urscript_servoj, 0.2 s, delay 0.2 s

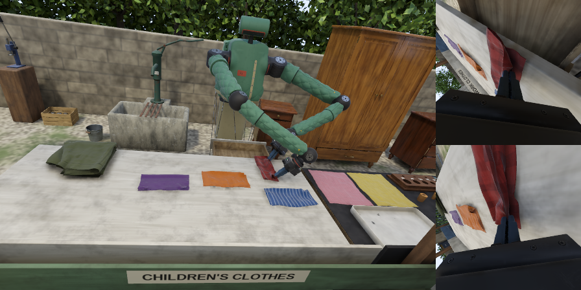R joints 77 -8 -109 50 76 -106 -119, 835 127 828, -10 -64 -76, -3 77 -64, 3. L joints 64 57 -101 119 33 -24 -91, 656 136 828, 43 -61 -66, 16 77 -62, 2. Torso joints 763. Base. Camera 1838 -406 1565, -86 14 -48, 9 99 12
servoj([1.3383, -0.1440, -1.9030, 0.8711, 1.3321, -1.8489, -2.0697]) # right
rq_move(248) # right
servoj([1.1250, 0.9961, -1.7691, 2.0748, 0.5703, -0.4163, -1.5797]) # left
rq_move(250) # left
set_torso([0.763])
set_base([0.000, 0.000, 0.0000])

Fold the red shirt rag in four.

servoj([1.3385, -0.1447, -1.9027, 0.8689, 1.3318, -1.8504, -2.0718]) # right
rq_move(209) # right
servoj([1.1271, 0.9967, -1.7702, 2.0749, 0.5731, -0.4148, -1.5804]) # left
rq_move(208) # left
set_base([0.000, 0.000, 0.0001])
